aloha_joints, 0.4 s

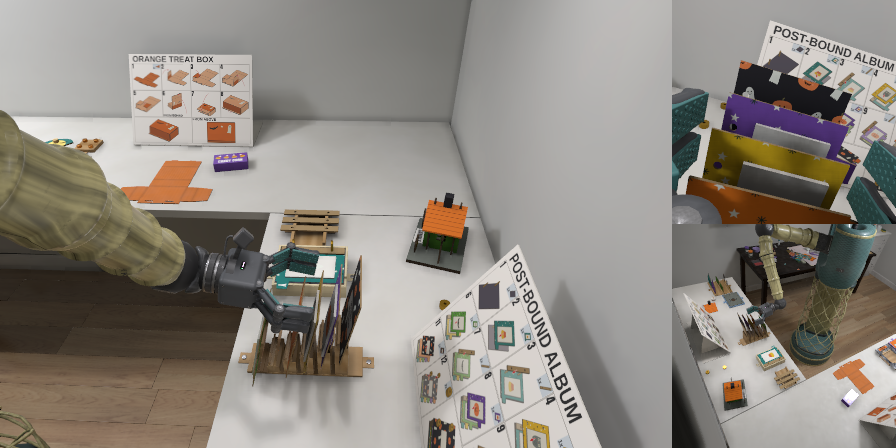R joints 115 41 21 111 16 84 145, 804 -489 1064, 74 -64 -21, -66 -75 0, 112. Torso joints 814. Base. Camera 526 -903 1603, 48 61 -63, 78 -62 -1
[2.013, 0.714, 0.360, 1.936, 0.285, 1.473, 2.525, 1.00, 0.814, 0.000, 0.000, 0.000]

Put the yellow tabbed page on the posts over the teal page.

[2.013, 0.716, 0.359, 1.928, 0.284, 1.465, 2.523, 1.00, 0.814, 0.000, 0.000, 0.000]
